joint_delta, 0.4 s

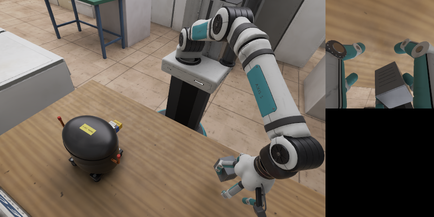R joints -45 53 58 -1 78 169, 533 461 101, -9 -13 -99, -54 -83 15, 96, tips 0 -55 147, 52 -17 146, 33 45 147, -34 46 147, -52 -17 147. Torso joints 608. Base. Camera 880 355 635, -61 -35 -71, -58 81 9

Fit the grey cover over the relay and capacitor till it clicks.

R517394681493351397481t500507500i493502500m499500500r504495500l507502500 B500500500
